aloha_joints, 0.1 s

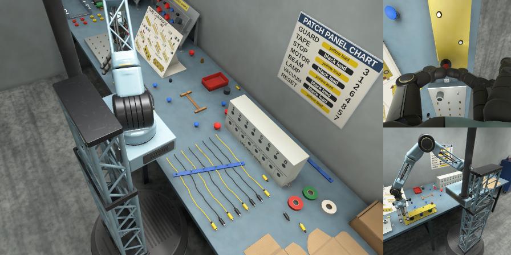R joints -70 49 -1 96 1 35 -101, 306 658 116, 0 0 -100, -98 19 0, 0, tips 0 -12 157, 30 121 160, 0 7 160, -30 117 164. Torso joints 673. Base. Camera -230 -698 1228, 41 51 -76, 82 -58 6
[-1.221, 0.855, -0.013, 1.682, 0.025, 0.603, -1.763, 0.00, 0.000, -0.012, 0.157, 0.030, 0.121, 0.160, 0.000, 0.007, 0.160, -0.030, 0.117, 0.164, 0.673, 0.000, 0.000, 0.000]

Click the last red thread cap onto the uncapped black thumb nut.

[-1.219, 0.869, -0.012, 1.679, 0.024, 0.594, -1.764, 0.00, 0.000, 0.000, 0.150, 0.030, 0.113, 0.166, 0.000, -0.012, 0.147, -0.030, 0.116, 0.164, 0.673, 0.000, 0.000, 0.000]
